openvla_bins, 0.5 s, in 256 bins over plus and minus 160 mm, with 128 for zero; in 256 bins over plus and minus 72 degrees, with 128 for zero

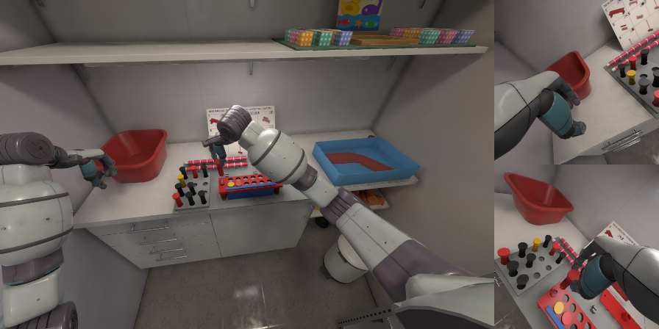R -117 -18 712, 0 74 67, -52 -57 63, 11, tips 20 41 152, 32 82 155, 6 60 152. L -535 53 627, 0 75 66, 13 66 -74, 43, tips 21 -26 153, 30 -89 155, 6 -90 154. Base. Head -8 42. Camera 1551, 0 -74 -67

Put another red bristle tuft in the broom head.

204 146 126 127 141 140 0 128 128 128 128 128 128 128 128 128 128 128 128 128 128 128 92 128 128 128 128 128 128 128 128 128 128 128 128 128 128
